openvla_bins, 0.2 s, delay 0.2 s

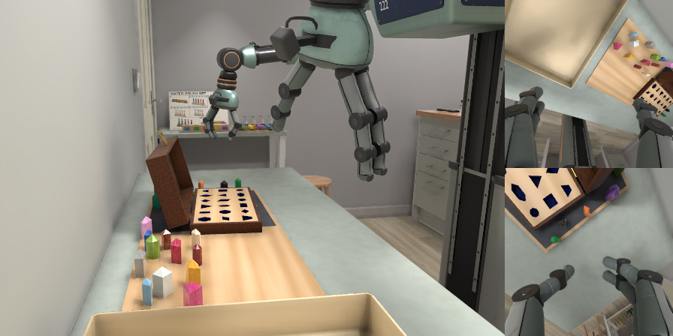R -98 -101 1283, -12 96 27, -91 -22 36, 41, tips 0 -30 145, 12 28 146, -12 28 146. L 79 -32 474, -4 89 46, -62 -38 69, 126, tips 0 75 145, 12 -74 147, -12 -74 147. Base. Camera 348, 0 -98 -21

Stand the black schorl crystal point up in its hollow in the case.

128 128 128 128 128 128 83 128 128 128 128 128 128 128 128 128 128 128 128 128 128 128 255 128 128 128 128 128 128 128 128 128 135 146 130
